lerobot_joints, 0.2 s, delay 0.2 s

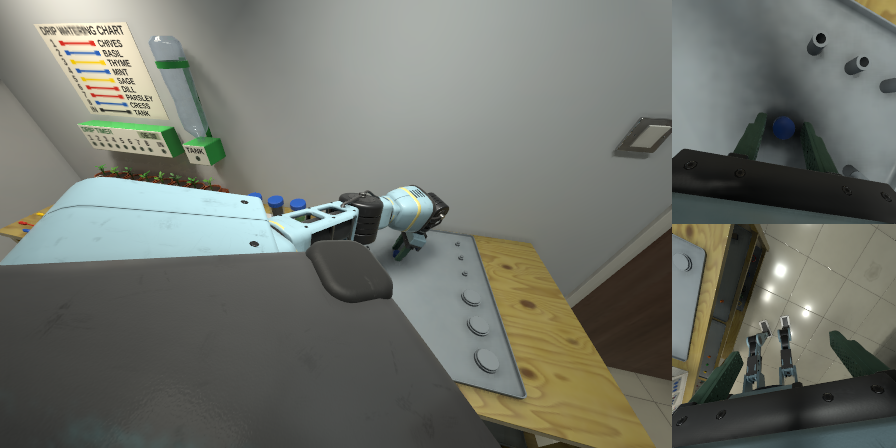R joints 105 39 -56 131 -71 116 -85, 325 -168 348, 0 0 -100, 0 -100 0, 110. L joints 86 34 -75 30 -111 91 -29, 541 497 22, -31 15 -94, 43 90 0, 44. Torso joints 461. Base. Head 66 39. Camera 114 78 609, 32 71 -63, 91 -41 0
{"right_j1.pos": 105.3, "right_j2.pos": 39.1, "right_j3.pos": -55.9, "right_j4.pos": 130.6, "right_j5.pos": -71.4, "right_j6.pos": 115.5, "right_j7.pos": -85.2, "right_grip.pos": 100, "left_j1.pos": 86.0, "left_j2.pos": 33.7, "left_j3.pos": -74.9, "left_j4.pos": 29.8, "left_j5.pos": -111.0, "left_j6.pos": 91.4, "left_j7.pos": -28.9, "left_grip.pos": 40, "t1.pos": 460.8, "forward.pos": 0.0, "left.pos": 0.0, "turn_left.pos": 0.0, "pan.pos": 66.0, "tilt.pos": 39.3}

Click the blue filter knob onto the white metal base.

{"right_j1.pos": 105.3, "right_j2.pos": 39.1, "right_j3.pos": -55.9, "right_j4.pos": 130.6, "right_j5.pos": -71.4, "right_j6.pos": 115.5, "right_j7.pos": -85.2, "right_grip.pos": 100, "left_j1.pos": 86.0, "left_j2.pos": 33.8, "left_j3.pos": -75.0, "left_j4.pos": 30.3, "left_j5.pos": -111.1, "left_j6.pos": 91.4, "left_j7.pos": -29.1, "left_grip.pos": 14, "t1.pos": 460.8, "forward.pos": 0.0, "left.pos": 0.0, "turn_left.pos": 0.0, "pan.pos": 65.9, "tilt.pos": 39.3}
